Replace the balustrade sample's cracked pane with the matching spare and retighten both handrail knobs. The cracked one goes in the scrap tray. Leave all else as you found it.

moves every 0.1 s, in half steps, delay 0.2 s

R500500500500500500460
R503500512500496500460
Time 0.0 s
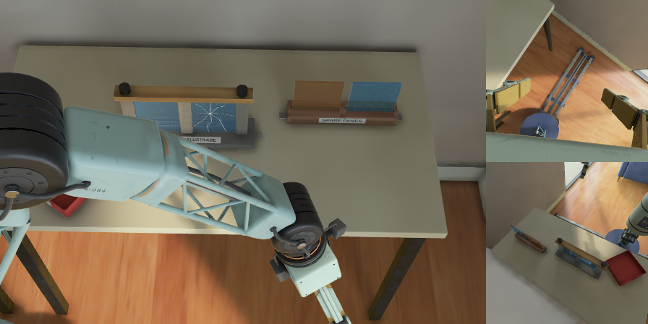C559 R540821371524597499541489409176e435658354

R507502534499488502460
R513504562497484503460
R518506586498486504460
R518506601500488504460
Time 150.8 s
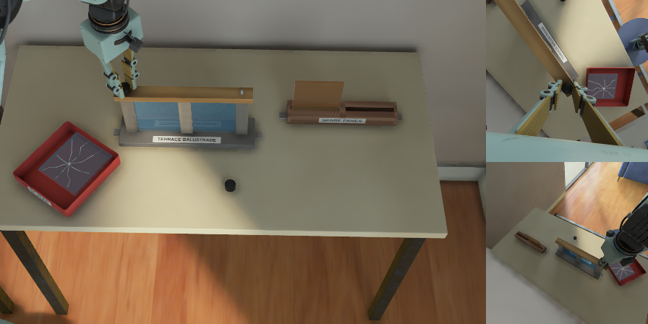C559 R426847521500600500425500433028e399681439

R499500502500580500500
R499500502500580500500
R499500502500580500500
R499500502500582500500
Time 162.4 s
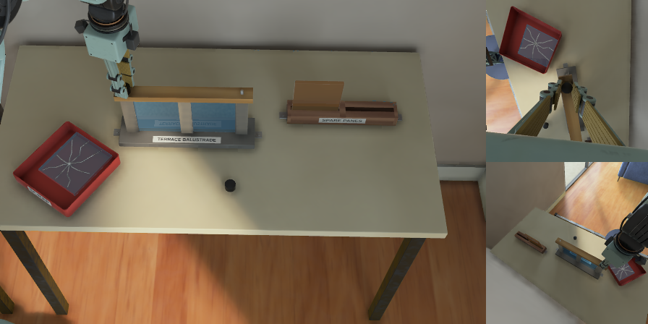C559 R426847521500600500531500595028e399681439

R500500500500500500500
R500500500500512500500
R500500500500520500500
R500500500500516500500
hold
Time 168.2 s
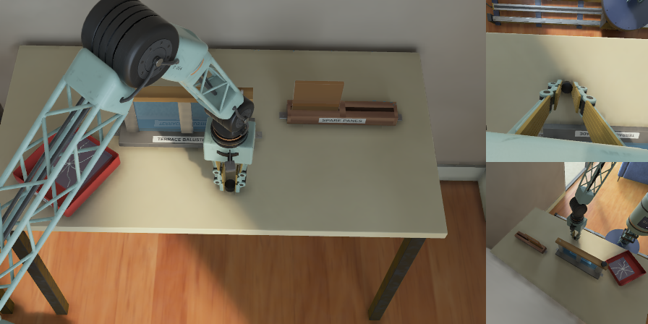C559 R494896477500600500401500512028e455708435

hold
hold
hold
R501474507500480500500
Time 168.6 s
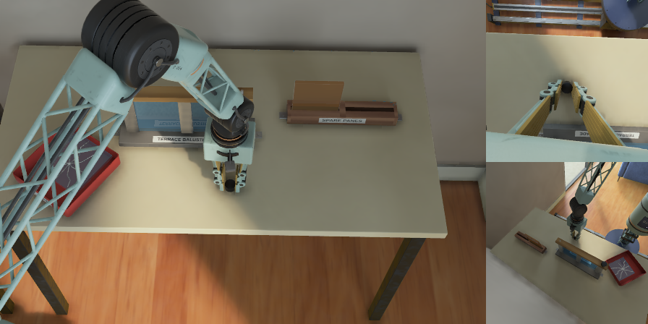C559 R494896477500600500401500512028e455708435

R503448514500456500500
R504424521500442500500
R505418524499434502500
R504412526499428502500
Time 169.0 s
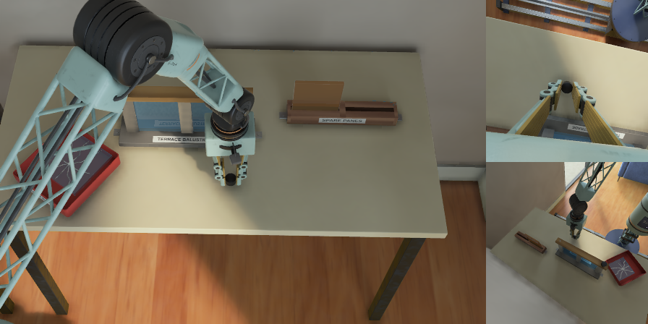C559 R495888479501600500401501490028e453704433

R506412527499428502500
R504412526500428500500
R506414527500428500500
R503414528500428500500
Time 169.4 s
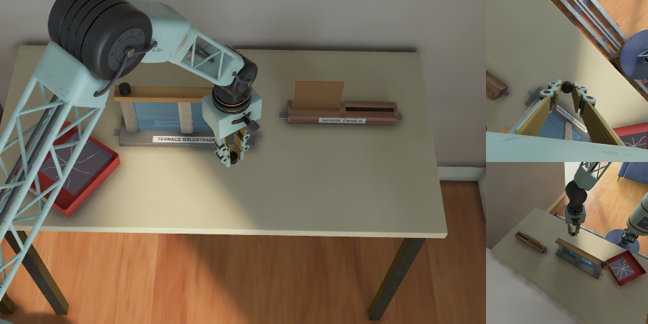C559 R496869484500600500420500440028e446695428

R506418531499428502500
R506424533499428502500
R507432540500428500500
R510442548500428500500
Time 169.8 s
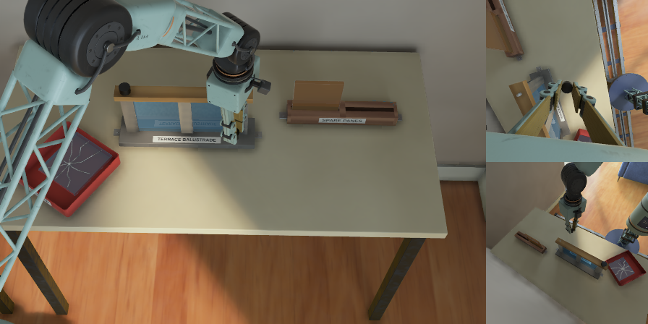C559 R497850490500600500464500407028e440687424

R511454555500428500500
R514474569500428500500
R515488578502430501500
R515502582502434501500
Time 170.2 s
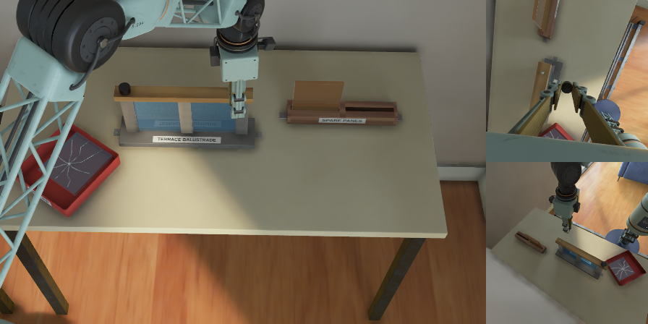C559 R499838501500600499519499402028e437687425

R514512575503440499500
R510526554503460499500
R506534527503480499500
R503526508
